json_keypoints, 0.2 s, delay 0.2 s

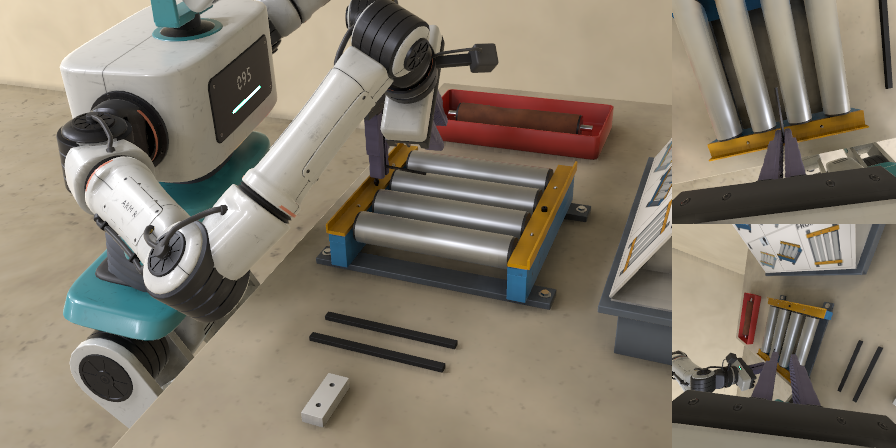R 453 -95 301, 0 71 -71, 0 -71 -71, 22. L 300 151 109, 0 1 -100, -20 -98 -1, 4. Base. Camera 677 -1054 755, -31 80 -51, 95 32 -8
{"right": {"points": [452.7, -179.3, 385.7, 452.7, -80.0, 315.2, 452.8, -109.5, 285.9]}, "left": {"points": [299.8, 149.7, 228.7, 297.4, 138.7, 108.6, 302.4, 162.5, 108.8]}, "base": [0.0, 0.0, 0.000]}

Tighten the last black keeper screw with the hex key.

{"right": {"points": [452.6, -179.3, 386.0, 452.5, -79.8, 315.7, 452.6, -109.3, 286.3]}, "left": {"points": [296.4, 144.5, 228.6, 287.2, 140.8, 108.6, 305.2, 149.6, 108.6]}, "base": [-0.1, 0.0, 0.000]}
